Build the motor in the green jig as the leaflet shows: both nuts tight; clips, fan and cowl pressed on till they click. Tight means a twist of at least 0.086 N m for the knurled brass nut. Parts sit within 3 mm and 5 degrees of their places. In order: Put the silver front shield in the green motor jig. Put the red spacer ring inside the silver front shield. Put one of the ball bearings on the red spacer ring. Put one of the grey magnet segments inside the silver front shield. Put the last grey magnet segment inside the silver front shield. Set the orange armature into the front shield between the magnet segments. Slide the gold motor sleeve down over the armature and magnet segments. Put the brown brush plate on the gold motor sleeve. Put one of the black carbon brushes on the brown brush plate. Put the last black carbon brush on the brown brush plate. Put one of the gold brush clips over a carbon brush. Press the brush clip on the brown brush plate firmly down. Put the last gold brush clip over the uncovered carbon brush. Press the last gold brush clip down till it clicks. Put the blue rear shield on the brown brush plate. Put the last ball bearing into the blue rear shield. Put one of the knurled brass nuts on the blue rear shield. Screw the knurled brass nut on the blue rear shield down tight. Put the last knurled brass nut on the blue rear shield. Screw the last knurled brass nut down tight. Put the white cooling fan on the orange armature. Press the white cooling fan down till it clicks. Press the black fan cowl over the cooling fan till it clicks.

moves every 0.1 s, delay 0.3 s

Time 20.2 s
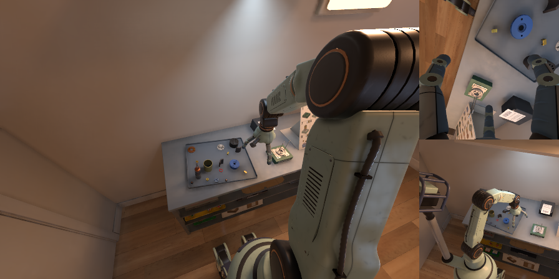C548 R561641360512599499475504597142t500418647i571541646m429541647e549521295

R469537482498502497500
R478542488498502497500
R488538494498502499500
R496527498499501500500
R500514499
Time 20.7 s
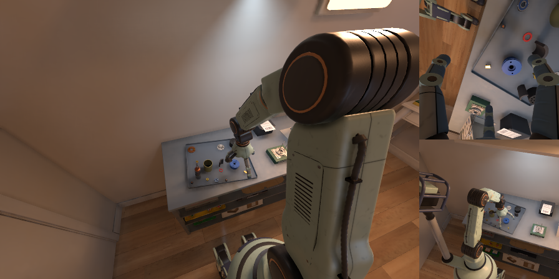C548 R540653347518598495479508597142t500418647i571541646m429541647e539523297

hold
hold
hold
R500507502
R500514503
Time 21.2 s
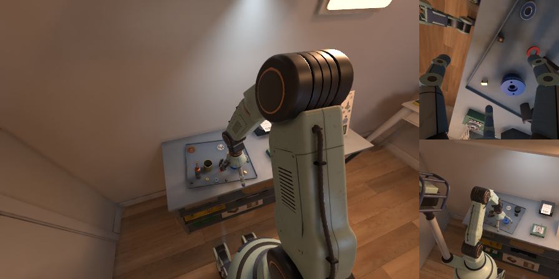C548 R536665345520598493481511598142t500418647i571541646m429541647e535529306

R500515502
R500511500
R500507499
R501502500
R505500499i500500501
